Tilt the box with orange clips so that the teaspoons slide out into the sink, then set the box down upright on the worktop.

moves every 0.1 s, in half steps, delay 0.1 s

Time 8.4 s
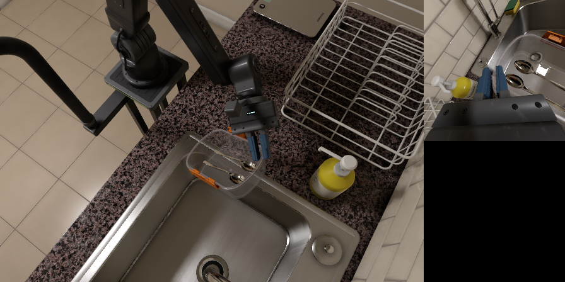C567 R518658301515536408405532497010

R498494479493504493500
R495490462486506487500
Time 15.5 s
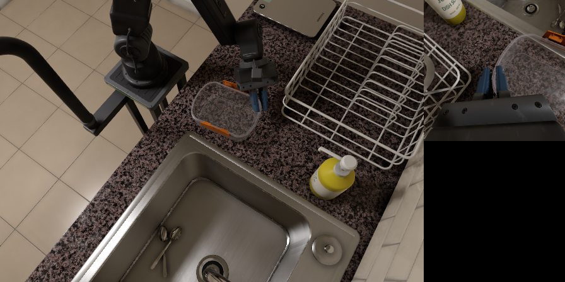C567 R523684345515567427402500480010

hold
R500500500500500500534
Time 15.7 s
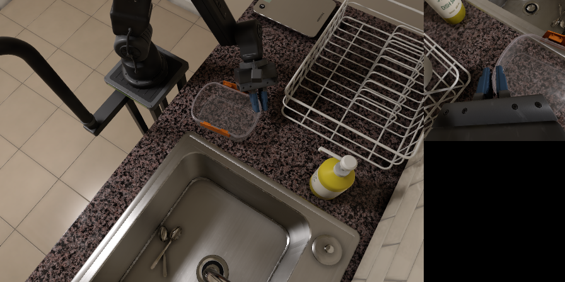C567 R523684345515567427402500480010

hold
hold
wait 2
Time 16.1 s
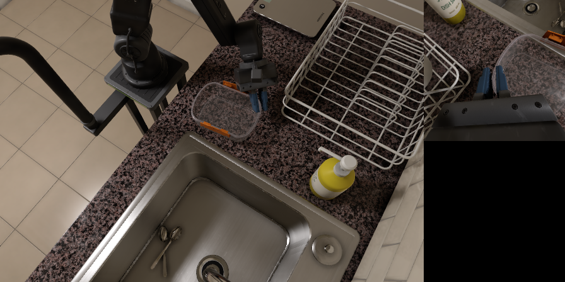C567 R523684345515567427402500480014

hold
hold
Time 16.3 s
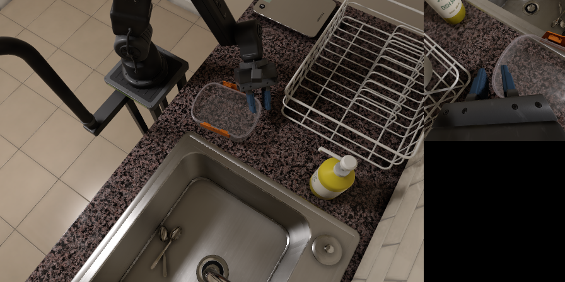C567 R523684345515567427402500480032

hold
hold
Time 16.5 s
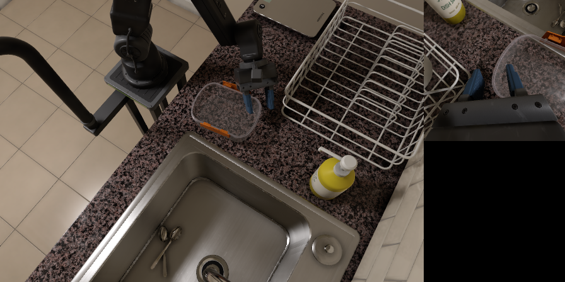C567 R523684345515567427402500480044

hold
R500494500
R500484500
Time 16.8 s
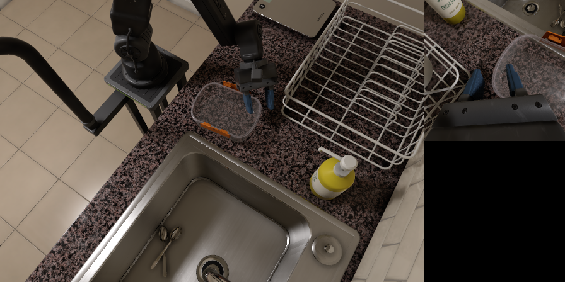C567 R523684345515567427402500480044

R500464500
R498442502
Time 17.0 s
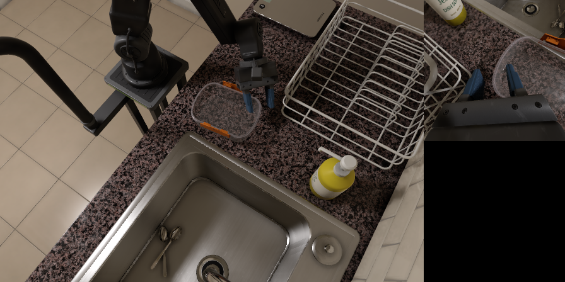C567 R523682345515567427402500480044

R491426504500500500540
R482422511500500500540
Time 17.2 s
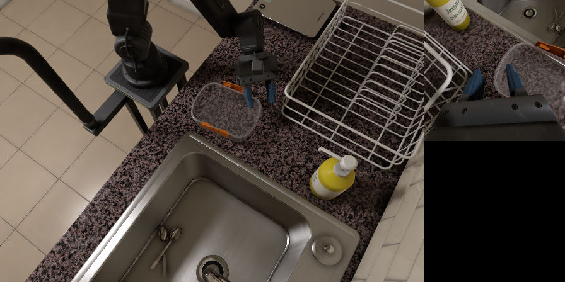C567 R522675345515567427402500480044

R475428511500500500540
R475436511500500502540
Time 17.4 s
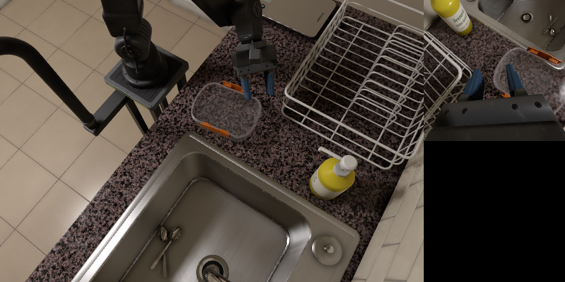C567 R520666346515567428402501480048

R480450508500500502540
R487466505498500500533
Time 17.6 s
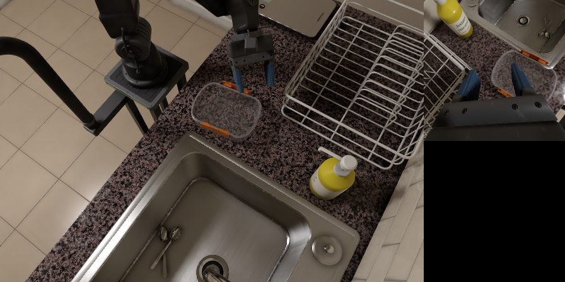C567 R517660347515567428402500480066

R493482503
R498494502500500500500
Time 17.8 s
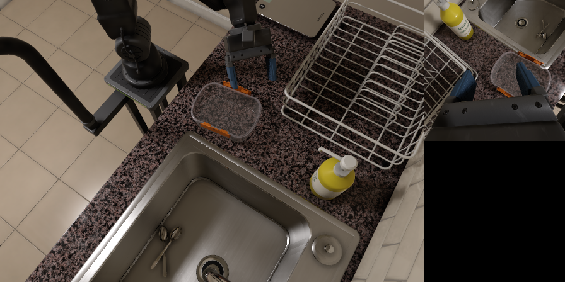C567 R516657348515567427402500480084

hold
R500500500
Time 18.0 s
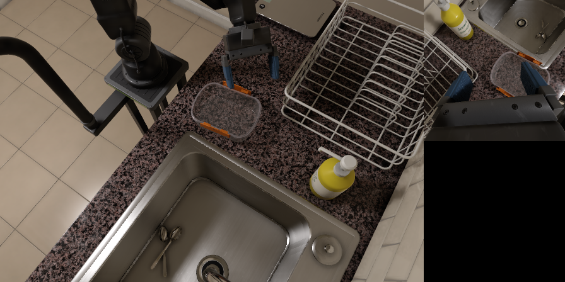C567 R516657348515567427402500479094

hold
hold
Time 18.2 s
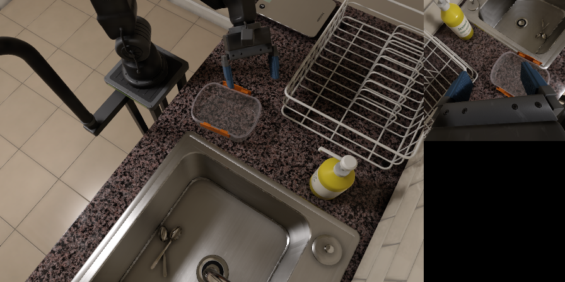C567 R516657348515567427402500479094

hold
hold
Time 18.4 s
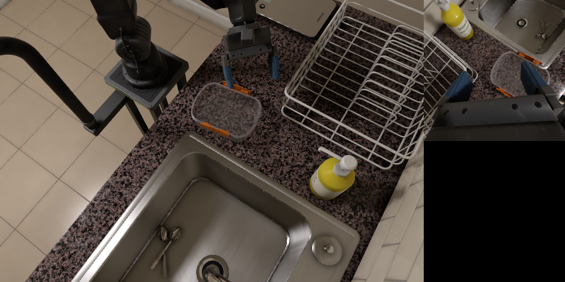C567 R516657348515567427402500480094

hold
hold
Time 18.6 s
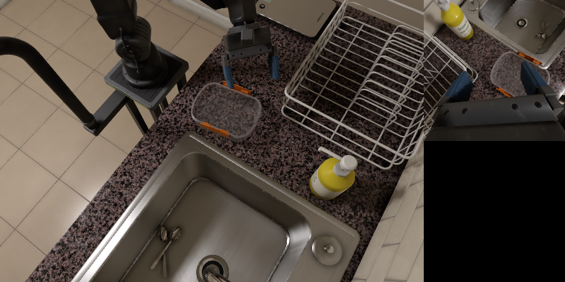C567 R516657348515567427402500480094

done
